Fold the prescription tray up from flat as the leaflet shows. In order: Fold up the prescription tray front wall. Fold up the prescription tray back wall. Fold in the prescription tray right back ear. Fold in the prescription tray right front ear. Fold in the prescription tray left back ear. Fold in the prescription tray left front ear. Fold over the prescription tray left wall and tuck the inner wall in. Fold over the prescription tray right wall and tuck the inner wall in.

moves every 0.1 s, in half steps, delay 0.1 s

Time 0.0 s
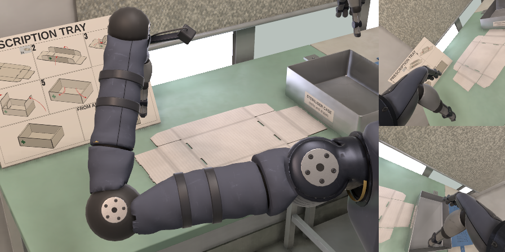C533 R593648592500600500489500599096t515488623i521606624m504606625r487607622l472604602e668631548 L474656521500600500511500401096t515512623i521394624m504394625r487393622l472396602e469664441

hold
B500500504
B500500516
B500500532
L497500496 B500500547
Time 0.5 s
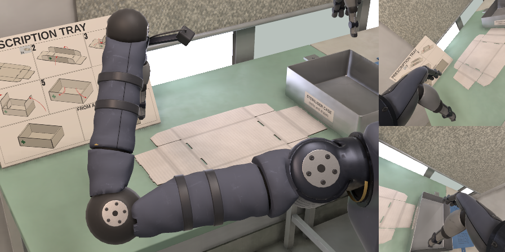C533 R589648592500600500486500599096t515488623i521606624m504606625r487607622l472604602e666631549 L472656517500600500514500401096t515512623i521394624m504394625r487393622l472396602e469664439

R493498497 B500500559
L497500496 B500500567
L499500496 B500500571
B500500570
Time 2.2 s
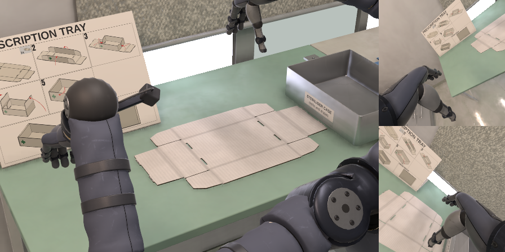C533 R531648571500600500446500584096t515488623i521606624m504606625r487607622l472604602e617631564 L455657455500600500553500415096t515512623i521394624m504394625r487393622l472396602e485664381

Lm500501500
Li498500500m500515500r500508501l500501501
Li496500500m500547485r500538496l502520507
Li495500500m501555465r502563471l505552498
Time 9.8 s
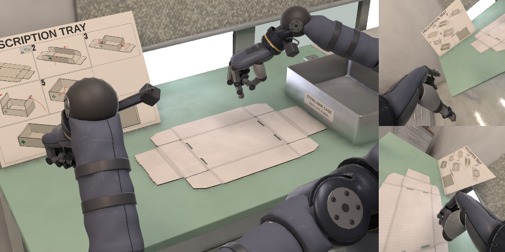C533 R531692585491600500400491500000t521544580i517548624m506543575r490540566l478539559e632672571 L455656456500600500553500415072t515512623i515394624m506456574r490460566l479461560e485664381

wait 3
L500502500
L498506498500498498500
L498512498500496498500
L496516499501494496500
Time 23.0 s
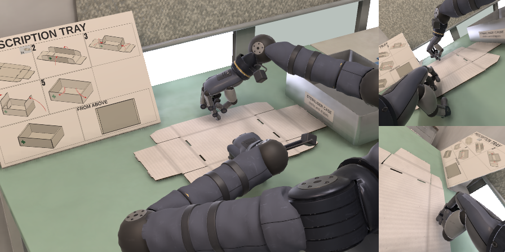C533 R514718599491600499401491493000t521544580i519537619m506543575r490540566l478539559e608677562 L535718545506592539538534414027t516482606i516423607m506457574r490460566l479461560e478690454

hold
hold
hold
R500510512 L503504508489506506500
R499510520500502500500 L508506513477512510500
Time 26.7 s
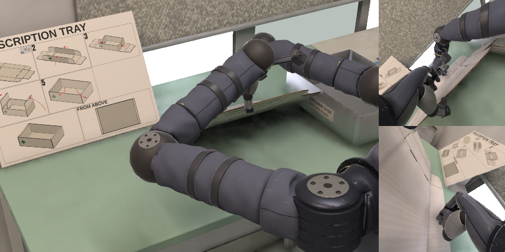C533 R514717602491600499401491494000t521544580i519540621m506543575r490540566l478539559e606675562 L530687565497599511521511403027t516482606i516423607m506457574r490460566l479461560e483663478

Ri499503501 L521576456e488536474
Ri499504501 L521576456502500498500t500500499
Ri499506502 L514568453509496494500t500501500
Ri498510503 L511560454519492491500
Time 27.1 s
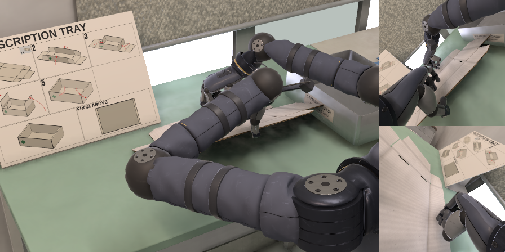C533 R514717602491600499401490494000t521544580i519539621m506543575r490540566l478539559e606675562 L534700556498599512521512403026t515481606i516423607m506457574r490460566l479461560e481671473

L504554463522488488500t501502501
L496550474524486486500
Ri498510504 L489548486526486488500
L486544490524488488500
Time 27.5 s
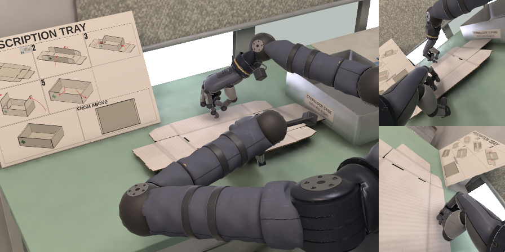C533 R514717602491600499401491494000t521544580i519541621m506543575r490540566l478539559e606675562 L535712548504596527530525408027t516482606i516423607m506457574r490460566l479461560e478683461

Ri499505503 L491528495515492491500e499524470
Ri498508504
Ri499504502
Ri499504502
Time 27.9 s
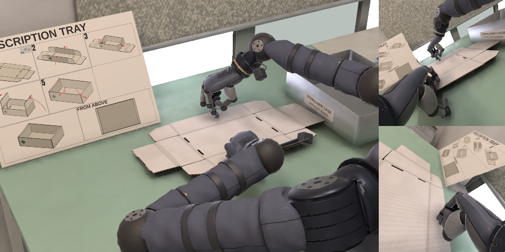C533 R514717602491600499401491494000t521544580i519541621m506543575r490540566l478539559e606675562 L534718547507592539538534414028t516483607i516423607m506457574r490460566l479461560e478689454

Ri499503502 L499502504
Ri499503502 L494504511
Ri499503501 L489504520500502500500
L486504525
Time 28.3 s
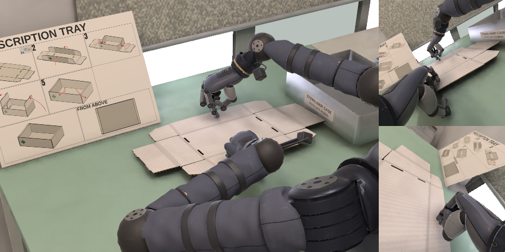C533 R514717602491600499401491494000t521544580i519540621m506543575r490540566l478539559e606675562 L533718548507592539537534414028t516483607i516423607m506457574r490460566l479461560e478689455

L486502527
L486502527
R502510502i499503502 L488502524
R502498502i499502502 L492502515
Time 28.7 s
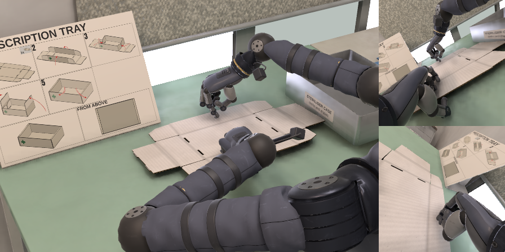C533 R514717602491600499401491494000t521544580i519540620m506543575r490540566l478539559e606675562 L531718553508592539537534413028t516483607i516423607m506457574r490460566l479461560e478689456

R504484499i500501501
R511474492499498504500 L500500500
R519472481495494509500i499503501e548510518
R533480468492490515500i499506503
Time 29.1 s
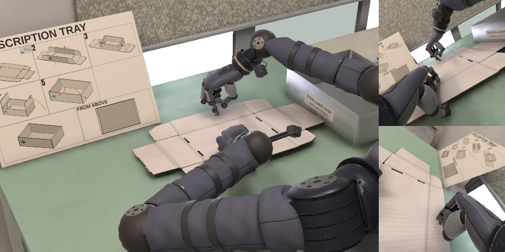C533 R515714601490599498401490493000t521544580i519541621m506543575r490540566l478539559e609675563 L529718555508592539537534413028t517483607i516423607m506457574r490460566l479461560e478688457

R544484460489486522500i499506503 Lt499500500
R549488455488484524500
R547492454489486522500
R537508455492490513500
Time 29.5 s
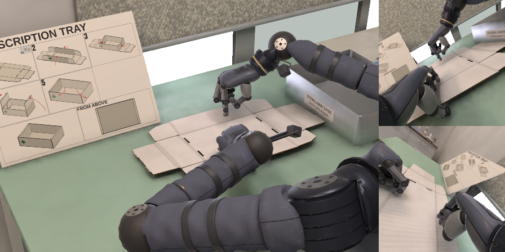C533 R523710593476597491404475486000t521544580i517548624m506543575r490540566l478539559e625684567 L530718555508592539537534413028t516483607i516423607m506457574r490460566l479461560e478688457

R500502502500500500500
hold
hold
hold
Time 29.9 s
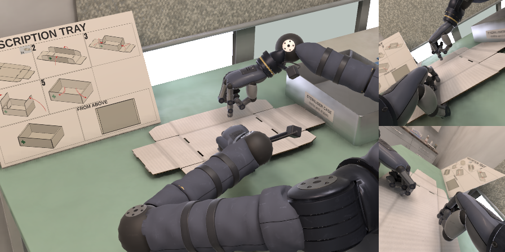C533 R524709591473596490405472484000t521544580i518548624m506543575r490540566l478539559e628685567 L529718555508592539537534413028t516483607i516423607m506457574r490460566l479461560e478688457

hold
Lt501500499
Re505488505
Re510476511
R500498500e512466514
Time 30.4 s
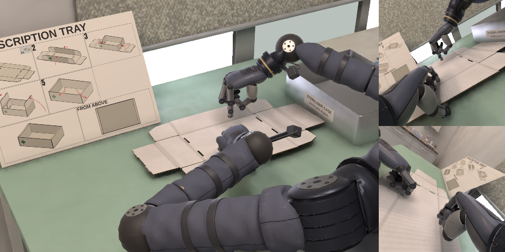C533 R525710591474596489405472484000t521544580i518548624m506543575r490540566l478539559e628685567 L530718555508592539537534413027t517482606i516423607m506457574r490460566l479461560e478688457

Re512462514
Re510464512
Re510468509 Lt499501500
hold
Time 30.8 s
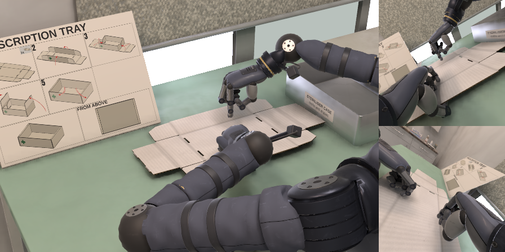C533 R524710591474596490405472484000t521544580i518548624m506543575r490540566l478539559e631677570 L530718555508592539537534413027t517482606i516423607m506457574r490460566l479461560e478688457

hold
hold
R500500500
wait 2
R500502500e500490502
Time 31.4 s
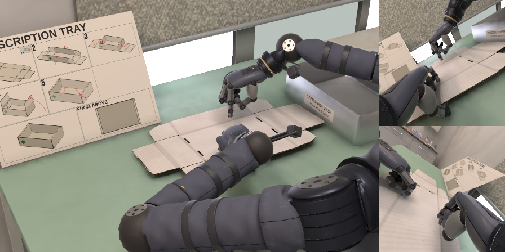C533 R525710591473596489405472484000t521544580i518548624m506543575r490540566l478539559e631675571 L530718555508592539537534413028t516483606i516423607m506457574r490460566l479461560e478688457

Re500488500 Le502496498
Re500490498 L500502500e503490495
Re497488496 Le505486495
Re497484496 Le505484493
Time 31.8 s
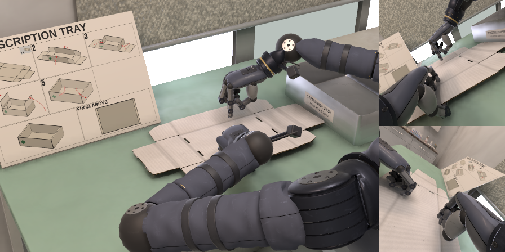C533 R525710591473596489405472484000t521544580i518548624m506543575r490540566l478539559e631673570 L530718555508592539537534413028t516483606i516423607m506457574r490460566l479461560e479687456

Re497482494 Le505482493
Re497482494 Le507480493
Re497482494 L500500500e507482493
Re497484496 Le505486495
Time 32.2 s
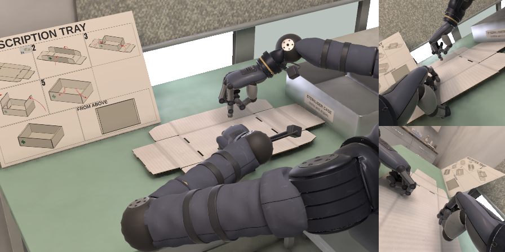C533 R524710591473596489405472484000t521544580i518548624m506543575r490540566l478539559e631669569 L530718555508592539537534413028t516483606i516423607m506457574r490460566l479461560e480683455

R500500500e497488496 Le504488497
R500498500 L500498500t501500500
L500498500
hold
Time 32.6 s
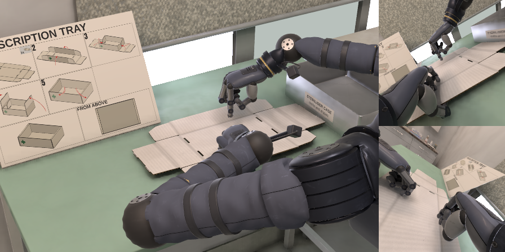C533 R525710591473596489405472484000t521544580i518548624m506543575r490540566l478539559e630666569 L530718555508592539537534413028t516483607i516423607m506457574r490460566l479461560e481681454

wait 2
L502500498
R503500495 L503500495 B502500500
R506500489 L506500489 B506500500
R510500484 L510500484 B509500500
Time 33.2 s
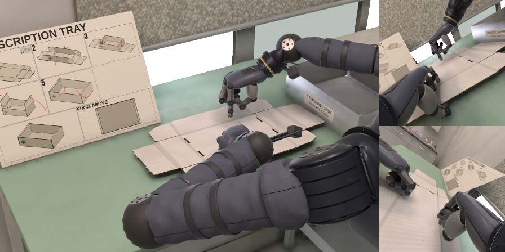C533 R525709591473596490405472484000t521544580i518548624m506543575r490540566l478539559e631667569 L530718555508592539537534413028t517483607i516423607m506457574r490460566l479461560e481681454

R511502482 L512500484 B511500500
R513502480 L513500482t499500500 B513500500
R515500479 L513500480 B513500500
R511500482 L511500482 B511500500
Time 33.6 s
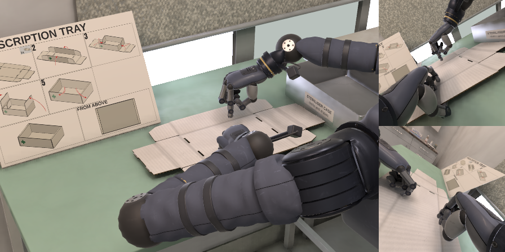C533 R525710591473596490405472484000t521544580i518548624m506543575r490540566l478539559e633667574 L530718555508592539537534413028t517483607i516423607m506457574r490460566l479461560e478682457

R510500486 L508500485 B509500500
R506498489 L506500489 B506500500
hold
hold
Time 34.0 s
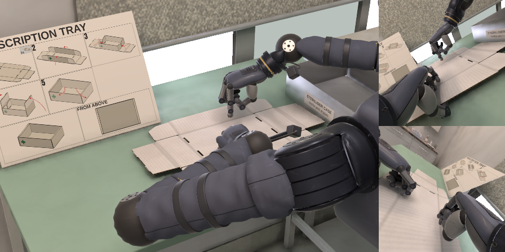C533 R524710591473596490405472484000t521544580i518548624m506543575r490540566l478539559e634667577 L529718555508592539537534413028t516483607i516423607m506457574r490460566l479461560e476683458

R514508477498498502500
R524518462497498505500 L498500500
R521528468497498505500
R512530484
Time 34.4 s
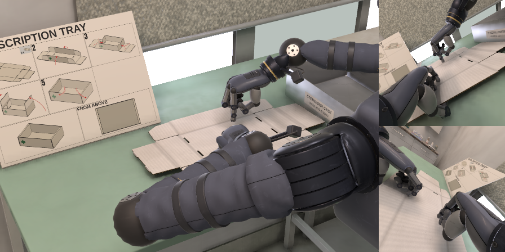C533 R527712587472595488406470483000t521544580i518548624m506543575r490540566l478539559e638669577 L529718555508592539537534413028t516483607i516423607m506457574r490460566l479461560e476683458

R503530495
R500524500 Lt501500500
R500524500
R502530500 L500498502
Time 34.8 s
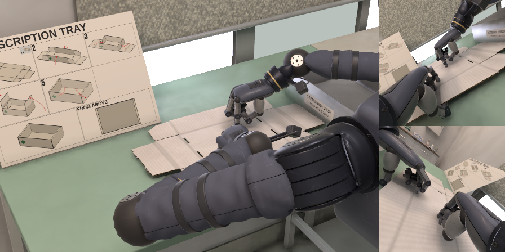C533 R528716585470595487407469483000t521544580i518547624m506543575r490540566l478539559e640672576 L529719555507592539537534413028t516483607i516423607m506457574r490460566l479461560e476683458

Ri499502501 L499486506496502499500t500499499
R500528500 L496472511491502497500
L492466515491502495500t500496499i500503500m500500499r500500499l500500499
R502530502 L491468520491502495500t501491498i501508498m500500497r500500497l500500497
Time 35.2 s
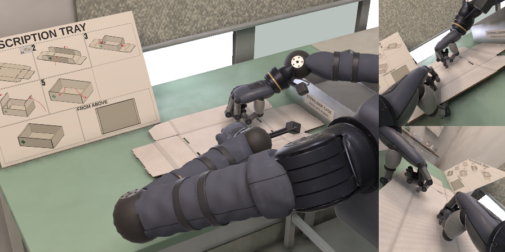C533 R528717585469594487407467483000t521544580i517546624m506543575r490540566l478539559e640673575 L529716556508593536536531412029t516484607i516423607m506457574r490460566l479461560e476681460

Ri499502501 L489474520491502497500t501483495i502514495l501500497
L489480518t502480494i502514495m500500497r500500497
Ri499503501 L491484518t503480493i502512495m500500497r500500497l501499498
L489486520t503488496i501504499m500500497l501499498
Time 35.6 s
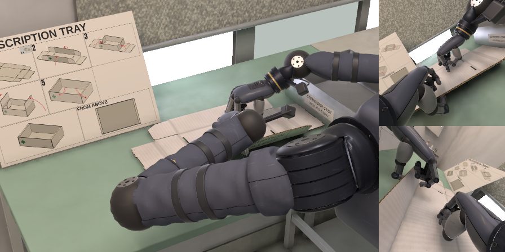C533 R528717585469594487407467483000t521544580i517547624m506543575r490540566l478539559e640673575 L528712558511594532536526410013t515474606i518436603m506457571r490460563l479461557e475677463

L487488520t503490497i500504501m500500497r500500497l500500498
L488492522t502494498i500502503m500500497r500500497l500500498
L484498527t501495498i500501502m500500497l500500498
Ri500499500 L481502532t500506502i498492504m500500506r500500505l500501505e500488514
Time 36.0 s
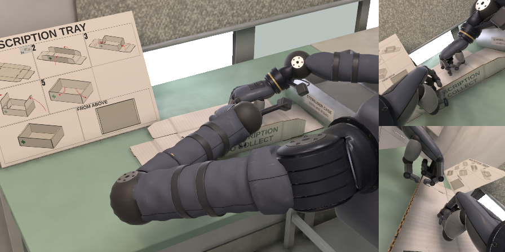C533 R528717586469594488407468484000t521544580i517550625m506543575r490540566l478539559e640674575 L526709562511594532536526410001t517466605i519443603m506457567r490460560l479460554e474676465

L481506534t500507502
L479512534t500507502m500500503
Ri500498499 L481522534t499504501m500500502r500500502
L481526532m500500502r500500502
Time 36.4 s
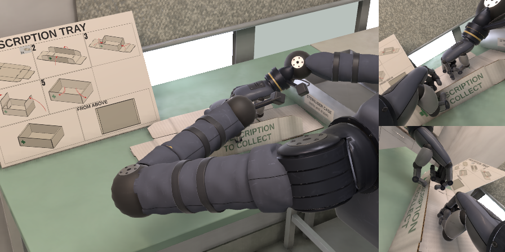C533 R528717586469594488407467484000t521544580i517550625m506543575r490540566l478539559e640674575 L523709568511594532536526410011t518472606i518435607m506457572r490460564l479461559e475674468

L487522518
Ri500497499 L493512505t499500500
Ri500496499 L505498481t499496499i500503499m500499500r500499499l500500499
L516488461m500500498r500500498
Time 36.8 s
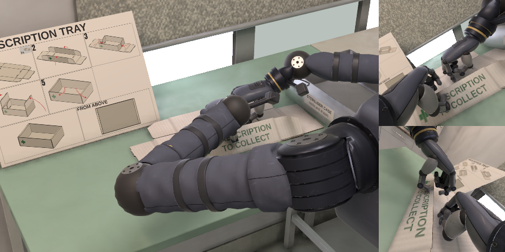C533 R528717585469594488407467484000t521544580i517550625m506543575r490540566l478539559e640674575 L521711572511594532536526410013t518474606i517435607m506457574r490460566l479461559e476675469

Ri500498499 L519490458i500502499m500500499
Ri500496499 L516496465t500501500i500497500m500500501r499500500e491496485
Ri500497499 L510496476t499503500i499495501r500500501l500500501
L506490485i499495501r500500502
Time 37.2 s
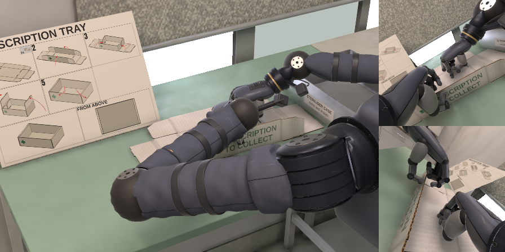C533 R528717585469594488407467484000t521544580i517548625m506543575r490540566l478539559e640674575 L525708563511594532536526410010t517472606i518436607m506457573r490460564l478461558e474675465

L503482491496504501500m500500501r500500501
L499474496496510503500i500501500
Ri500496499 L492472501497520505500t501497499i501504499m500500499r500500499l501500499
L486476502495528507500t501494498i501506498m500500497r500500497l501499497
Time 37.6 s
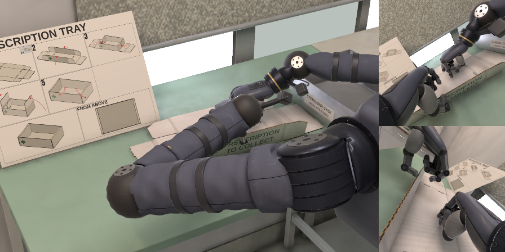C533 R528717585469594488407467484000t521544580i517549625m506543575r490540566l478539559e640674575 L526704561511595530533526409016t517475606i517432607m506457574r490460566l478461559e473672465

L484478503493530509500t501490497i501508496
Ri500497499 L487478504493530509500t500501501i500500501m500500501r500500501l500500501
Ri500498499 L487478504493532509500t500499501i500502501m500500501r500500501l500500501
L488480504495530509500t500504502i500497502m500500502r500500502l500500502
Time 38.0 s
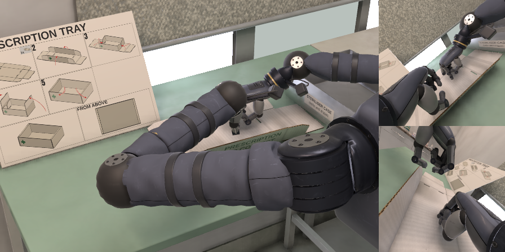C533 R528717585469594488407467484000t521544580i517548624m506543575r490540566l478539559e640674575 L523699561510596524511523403005t518468604i518439605m506457572r490460564l479460557e470664463

Ri500498500 L492488503497518505500t500501501i499498501l500500501
Ri500498499
Ri500499500 L498502502m500500501
Ri501496499
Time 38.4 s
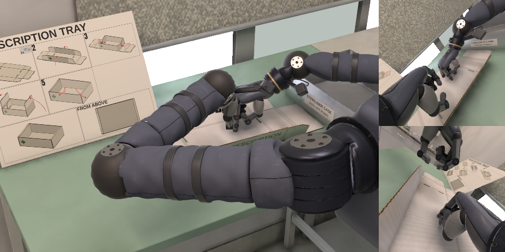C533 R528717585469594488407467484000t521544580i517549625m506543575r490540566l478539559e640674575 L522696561509597520496521402010t517471606i518436607m506457574r490460566l478461559e468659462

Ri500498499
Ri500496499
Ri500498499
Ri500497499 L498502502
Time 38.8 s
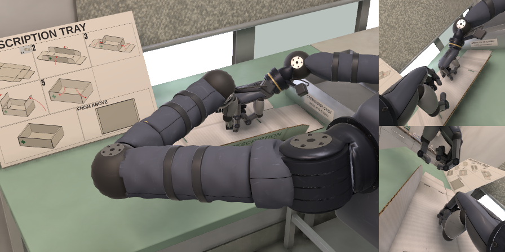C533 R528717585469594488407467484000t521544580i517548624m506543575r490540566l478539559e640674575 L522696561510597520496521402010t517471606i518435608m506457574r490460566l478461559e468659462

hold
Ri500497499 L496504503
Ri501496499
L498502502
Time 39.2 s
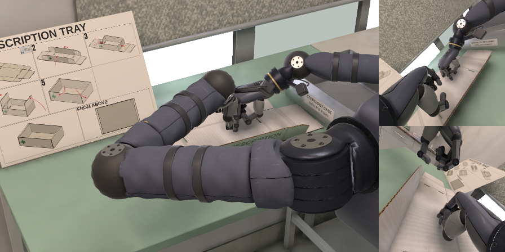C533 R528717585469594488407467484000t521544580i517549625m506543575r490540566l478539559e640674575 L522696561510597520496521402010t517471606i518435608m506457574r490460566l478461559e468659462

Lt504499501i500496502m500500501
Lt525486502i498482509m499499514r500501505l500500501
Ri500497499 Lt542468495i502449506m497470545r498491534l500501514
Lt543452482i503433491m497418544r494450554l493479540
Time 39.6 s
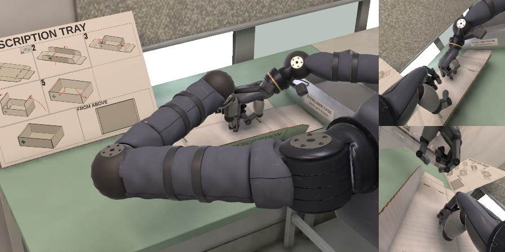C533 R528717586469594488407467484000t521544580i517548625m506543575r490540566l478539559e640674575 L522696561510597520496521402009t533464609i516423615m506457584r490461569l478461560e468659462

Lt522445470i507446482m499399514r493406532l482435537
Lt498454470i509472483m501424485r494406496l482422513
Lt488471480i507490491m501469482r498443477l487440486
Lt493489491i503500500m500494495r500482486l497476486
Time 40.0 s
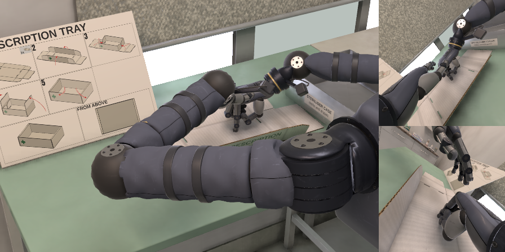C533 R528717585469594488407467484000t521544580i517548625m506543575r490540566l478539559e640674575 L522696561510597520496521402031t565403578i525359600m504355610r483366607l461393598e468659462

Lt498506505i494522518m499522513r500504504
Lt494522514i491555530m499569515r502544521l502520513
Lt483536514i492581523m501596481r505588504l510558512
Lt470544503i498572507m503575454r507589465l516577481
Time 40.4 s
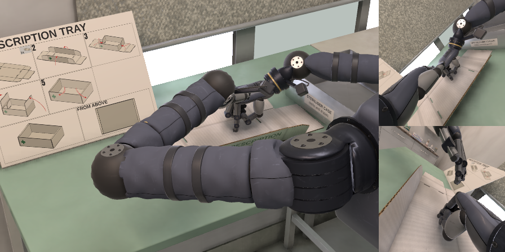C533 R528717585469594488407467484000t521544580i517548625m506543575r490540566l478539559e640674575 L522696561510597520496521402000t555411585i518394624m503401625r483385617l461392598e468659462

Ri500496499 Lt470538494i501541498m502534455r506555449l514556458
Lt480524494i501513497l510522461
Lt490508496i500502499m500501494
Lt496502497m500500497r500500495l501500495
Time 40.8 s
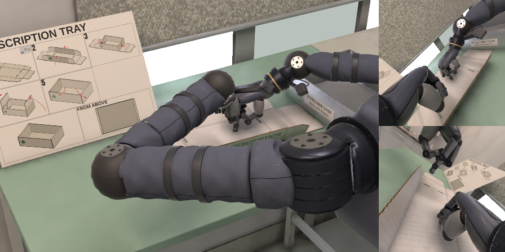C533 R528717585469594488407467484000t521544580i517548625m506543575r490540566l478539559e640674575 L522696561510597520496521402000t525454583i518450625m506457576r490460570l478461562e468659462

R504514497 L497502505502508502500t498502498i499501500r500499496
R504492497 L493502507505522503500i500502500
R500474500499502496500i501494498e502472510 L489502510505532505500i500501500r500500499e492482491
R497460507497508496500i500498499 L489500510507536507500e495480495
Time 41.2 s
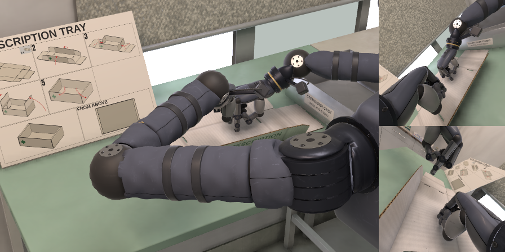C533 R528716585471595487406469483000t521544580i518546624m506543575r490540566l478539559e640673575 L521697562510597521485522404000t522455580i517452625m506456574r490460566l478461560e468659461

R494466515494516491500i500502501 L489498508507536507500i500499500e495482495
R492478526494524487500 L489500508507536507500e498486500
R489486532491528485500i500502501 L489500508509536507500
R489492534489530486500i499502501 L489502510509536507500
